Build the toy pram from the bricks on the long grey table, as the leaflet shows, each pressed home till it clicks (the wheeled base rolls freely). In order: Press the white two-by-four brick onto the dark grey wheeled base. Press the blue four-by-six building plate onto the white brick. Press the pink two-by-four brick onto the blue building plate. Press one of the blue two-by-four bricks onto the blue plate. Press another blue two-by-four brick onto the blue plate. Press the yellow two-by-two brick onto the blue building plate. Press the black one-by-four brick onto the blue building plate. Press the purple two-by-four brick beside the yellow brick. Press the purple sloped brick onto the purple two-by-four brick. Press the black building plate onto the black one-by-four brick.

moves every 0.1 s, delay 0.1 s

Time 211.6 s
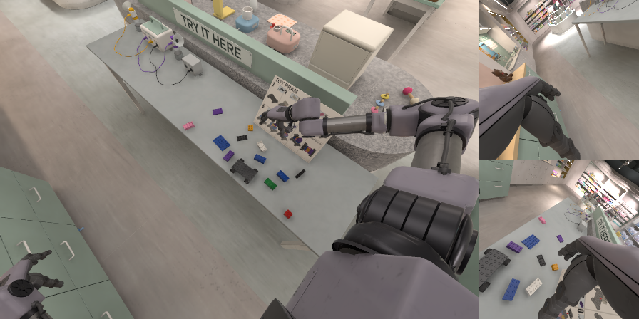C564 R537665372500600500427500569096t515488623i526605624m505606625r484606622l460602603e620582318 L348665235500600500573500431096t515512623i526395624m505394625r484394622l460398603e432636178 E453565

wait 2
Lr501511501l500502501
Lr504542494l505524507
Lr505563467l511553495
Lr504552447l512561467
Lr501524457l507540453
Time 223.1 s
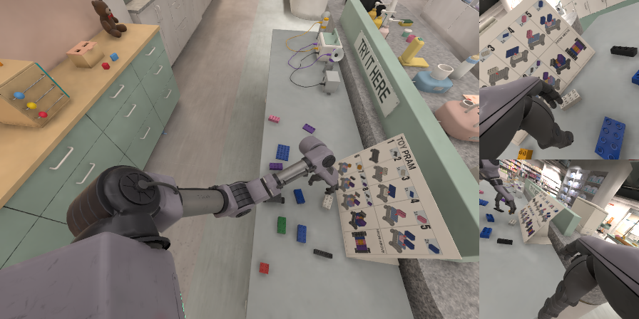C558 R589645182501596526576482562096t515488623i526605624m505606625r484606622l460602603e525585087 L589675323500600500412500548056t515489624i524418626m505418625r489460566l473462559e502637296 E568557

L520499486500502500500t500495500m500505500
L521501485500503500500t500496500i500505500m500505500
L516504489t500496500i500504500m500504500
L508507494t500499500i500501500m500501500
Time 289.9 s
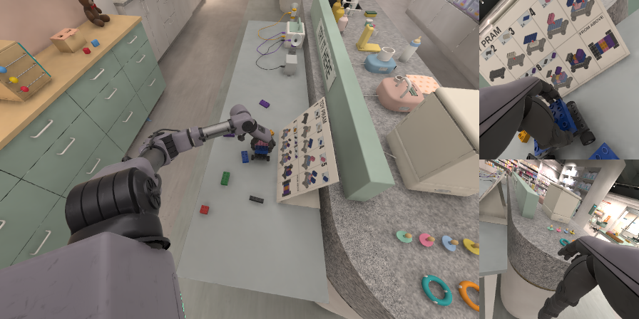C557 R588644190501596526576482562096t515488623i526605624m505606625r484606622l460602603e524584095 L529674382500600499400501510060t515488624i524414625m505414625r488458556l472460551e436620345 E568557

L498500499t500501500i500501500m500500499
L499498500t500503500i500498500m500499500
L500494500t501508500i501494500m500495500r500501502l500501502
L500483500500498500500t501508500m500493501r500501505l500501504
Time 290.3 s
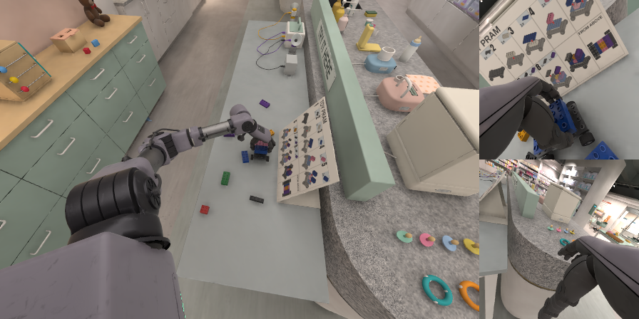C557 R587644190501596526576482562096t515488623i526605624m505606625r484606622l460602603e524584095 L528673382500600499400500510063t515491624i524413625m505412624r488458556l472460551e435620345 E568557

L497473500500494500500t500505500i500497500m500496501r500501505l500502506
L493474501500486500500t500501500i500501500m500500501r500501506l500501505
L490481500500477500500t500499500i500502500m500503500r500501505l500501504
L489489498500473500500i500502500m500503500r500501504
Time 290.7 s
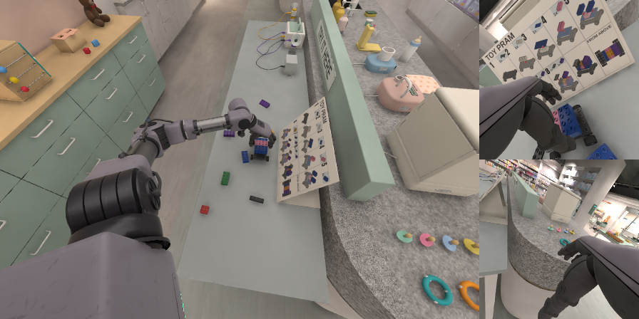C557 R588644190501596526576482562096t515488623i526605624m505606625r484606622l460602603e524584095 L527664383499600499400499498075t515498624i525408625m505407626r489459561l473462557e429611350 E568557

L489495497499472500500l500500502
L489498498499471500500i500501500r500500501
L489501499500472500500r500500501
L489503499500471500500
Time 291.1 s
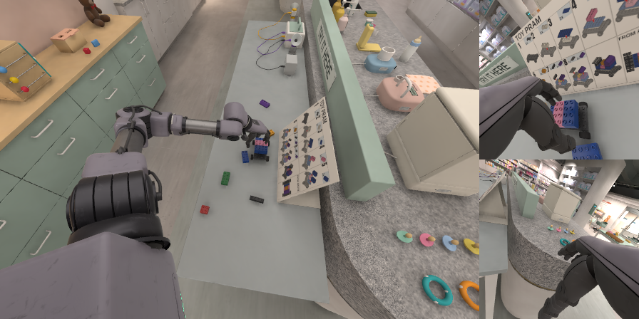C557 R588644190501596526576482562096t515488623i526605624m505606625r484606622l460602603e524584095 L522661382499600499409499458072t515497624i524410625m505410626r489460565l473462559e421599353 E568557

L488504499500471500500
L488504499500471500500
L488505500500472500500
L489506499500472500500
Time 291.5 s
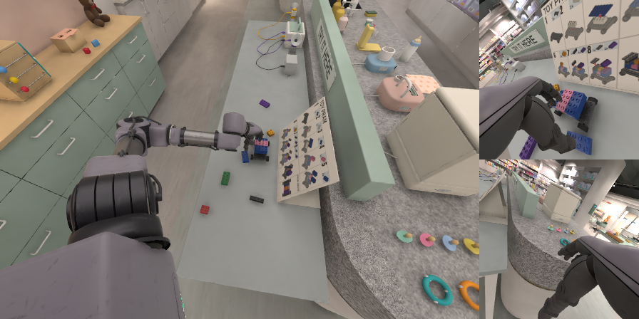C557 R589645183501596526576482563096t515488623i526605624m505606625r484606622l460602603e526584088 L517663374500600499440499420072t515497624i524410625m505410626r489460566l473462560e421614337 E568557

L488508499500471501500
L488510498500471501500
L489512499500471501500
L489515499500473501500
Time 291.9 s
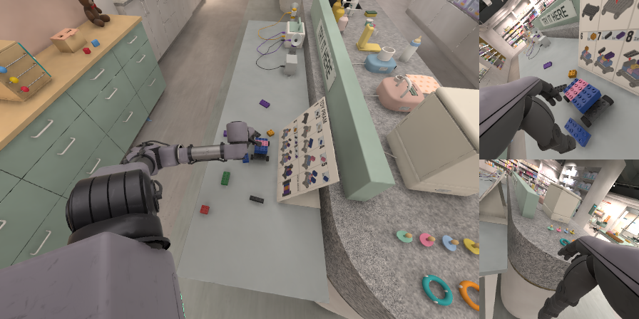C557 R589645183501597526576482563096t515488623i526605624m505606625r484606622l460602603e526584088 L512666374501600499474499403072t515497624i524410625m505410626r489460566l473462560e426628328 E568557

L491519499500476501500
L494521499500483501500
L497521499500492500500
L499513500500497500500
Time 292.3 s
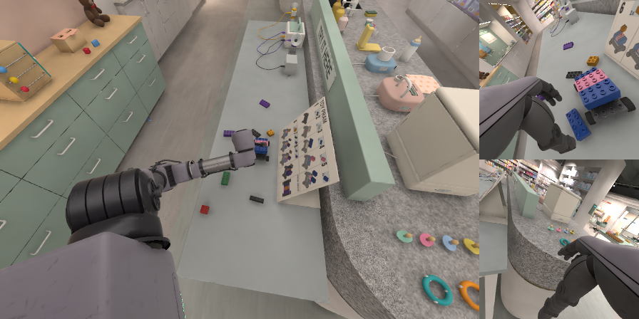C557 R589645183501597526576482563096t515488623i526605624m505606625r484606622l460602603e526585088 L508675373501600499510499400072t515497624i524410625m505410626r489460566l473462560e436641316 E568557

hold
hold
L500500500
L500501500
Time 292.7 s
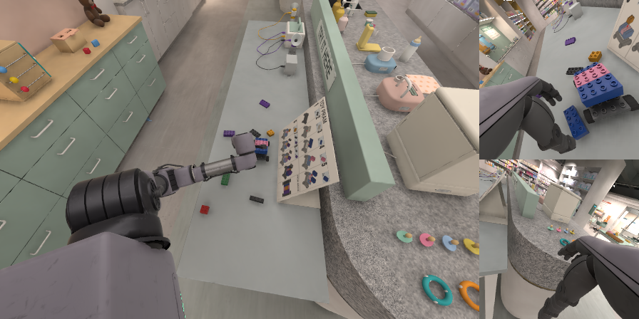C557 R588644190501596526576482562096t515488623i526605624m505606625r484606622l460602603e524584095 L507676381501600499511499401072t515497624i524410625m505410626r489460566l473462560e435641323 E568557

L503506501
L506511502
L506517501
L504520500501500501500
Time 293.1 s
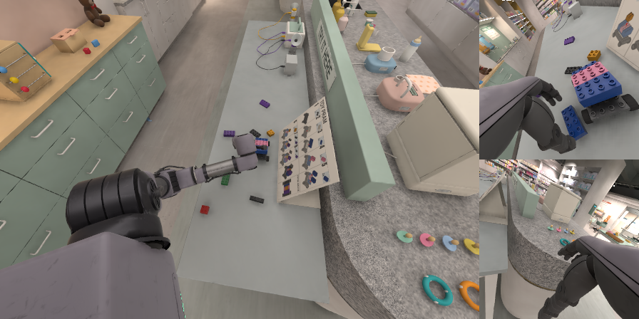C557 R588644190501596526576482562096t515488623i526605624m505606625r484606622l460602603e524584095 L509678381500600499511499401072t515497624i524410625m505410626r489460566l473462560e438642321 E568557

L502518500
L501512500
L500506500
hold
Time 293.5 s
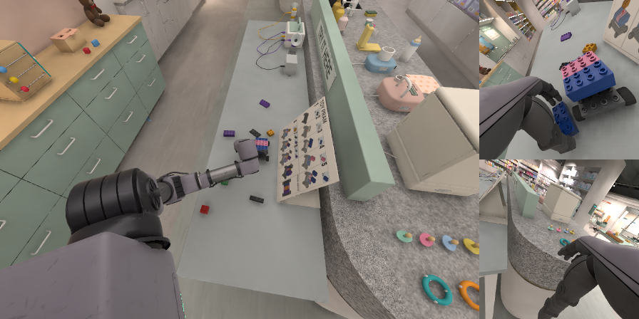C557 R589645183501597526576482563096t515488623i526605624m505606625r484606622l460602603e526584088 L510686374499600500511500401072t515497624i524410625m505410626r489460566l473462560e441646309 E568557

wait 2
Lt500496500i500504500m500503500
Lt500495500i499506500m500505500
Lt500495500m500505500
Lt500495500i499505500m500505500
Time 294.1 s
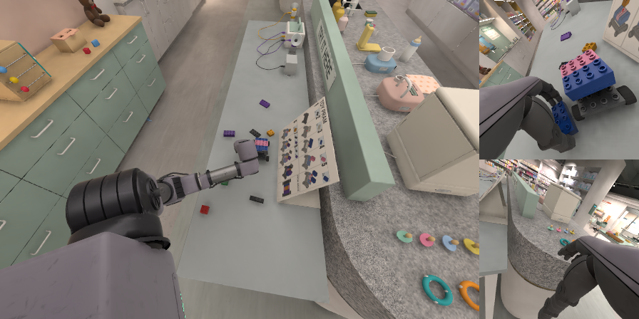C557 R587644190501596526576482562096t515488623i526605624m505606625r484606622l460602603e524584095 L510686381500600500511500401066t515494624i524413625m505412626r489460566l473462560e441645317 E568557

Lt500495500i499505500m500505500
Lt499500500i500501500m500505500
Lt500488500i500505500m500505499r500500499l500500499
Lt501475497i499510499m500509497r500500497l500500497
Lt503465494i499515499m500514497
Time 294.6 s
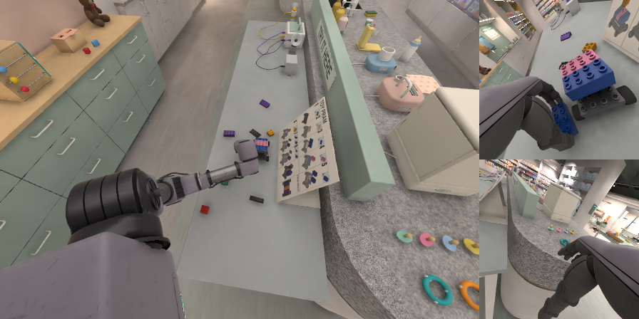C557 R589645183501596526576482563096t515488623i526605624m505606625r484606622l460602603e526584088 L510687374500600500511500401060t515492624i524417625m505417626r489460565l473462559e441646309 E568557

Lm500515497r500500497
L500493501t503467494i499518498m500517497r500500497l500500498
L500480501m500517496l500500498
L501466501500502500500t503467493r500500497l500500498
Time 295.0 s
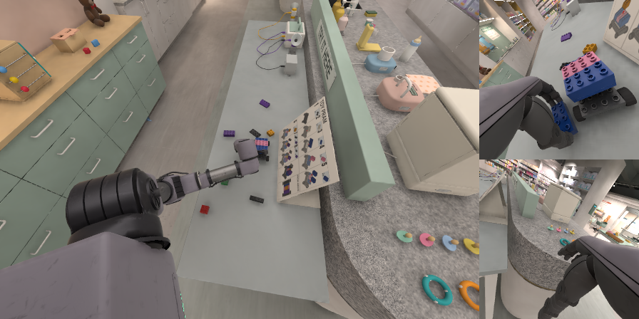C557 R589645183501596526576482563096t515488623i526605624m505606625r484606622l460602603e526584088 L510685374500600500511500401058t515490624i524417626m505417625r489460561l473462556e441645310 E568557

L503453503500507500500r500499497l500500498
L506453506500514500500
L509463509499521500500r500499497l500499498
L511476510499526500500
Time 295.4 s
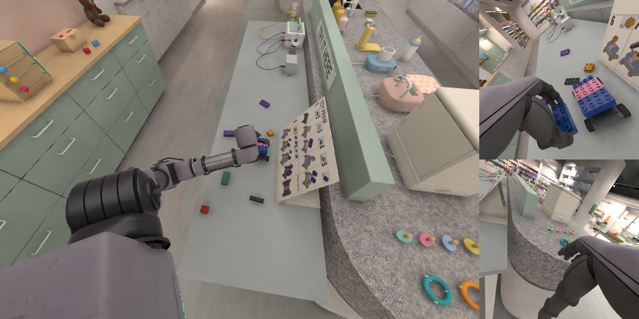C557 R589645183501596526576482563096t515488623i526605624m505606625r484606622l460602603e526584088 L512666376500600500496500400057t515490624i524417626m505417625r488459558l473462554e437638320 E568557

L512485510500528500500
L512491510500528500500r500499499l500499498
L512495511500528500500
L512497511500528500500
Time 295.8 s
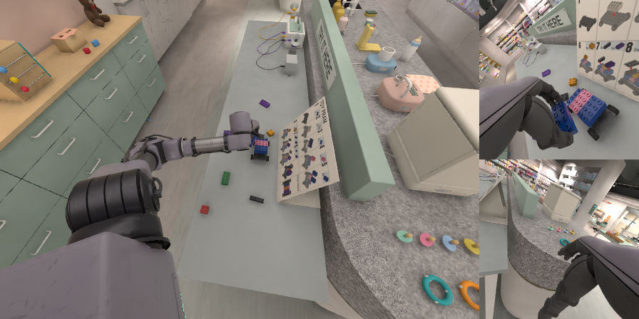C557 R589645183501596526576482563096t515488623i526605624m505606625r484606622l460602603e526584088 L517660380499600500456500410057t515490624i524417626m505417625r488458556l472461552e428623333 E568557

L512498511500528499500
L512500511499527499500
L512501512500527499500
L512501511500527499500
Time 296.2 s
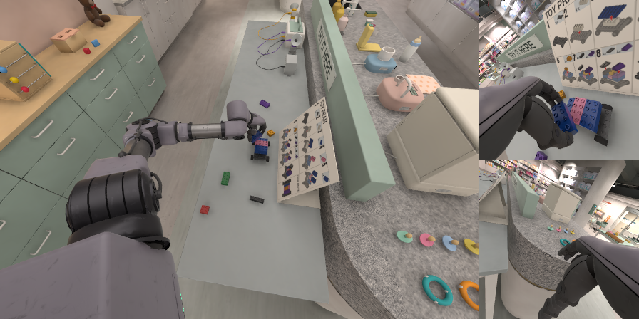C557 R587644190501596526576482562096t515488623i526605624m505606625r484606622l460602603e524584095 L522659392499600500423499436057t515490624i524417626m505417625r488458556l472461551e425610349 E568557

L511502511500527500500
L511504512500527500500
L512505511500527500500
L511506509501525500500
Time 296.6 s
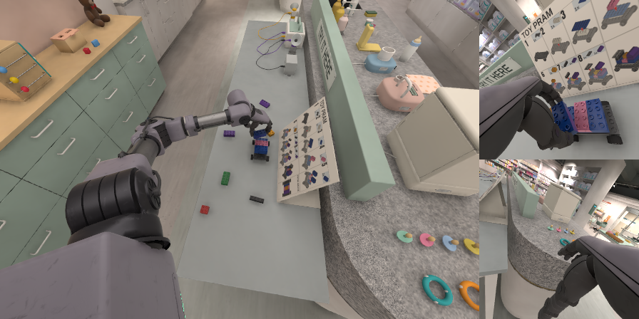C557 R587644190501596526576482562096t515488623i526605624m505606625r484606622l460602603e524584095 L527660397499600500404499473057t515490624i524417626m505417625r488458556l472461551e432611351 E568557

L509508508501522500500
L507512507500518500500t504467493r500499500l500499500
L506515505500514500500
L504516502500509500500
